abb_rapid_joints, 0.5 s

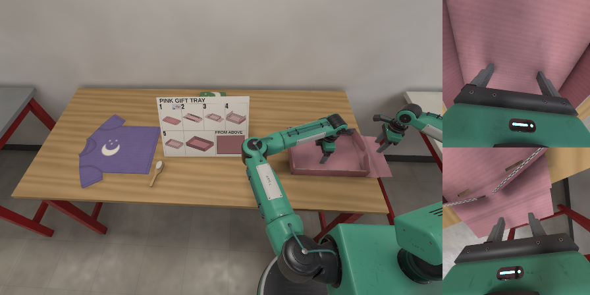R joints 91 46 -91 91 96 -88 -32, 630 -255 841, -5 9 -99, 97 -23 -7, 53. L joints 86 19 -87 89 86 -91 -20, 600 20 815, 0 -1 -100, -100 0 0, 96. Torso joints 484. Base. Camera -63 437 1777, 58 6 -81, 5 -100 -4
T_ROB_R: MoveAbsJ [90.9,45.8,-90.5,91.1,96.3,-88.1,-31.6], vmax, fine, tool0;
T_ROB_R: g_MoveTo 52.5;
T_ROB_L: MoveAbsJ [85.7,19.1,-87.1,89.4,85.9,-91.1,-20.0], vmax, fine, tool0;
T_ROB_L: g_MoveTo 95.9;
Set_torso [484.3];
Set_base [0.0,0.0,0.0];

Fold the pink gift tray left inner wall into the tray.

T_ROB_R: MoveAbsJ [88.7,51.4,-88.0,89.3,100.4,-85.6,-22.8], vmax, fine, tool0;
T_ROB_L: MoveAbsJ [84.7,19.1,-87.7,89.2,85.2,-90.1,-20.1], vmax, fine, tool0;
Set_torso [483.4];
Set_base [0.0,-0.1,0.0];
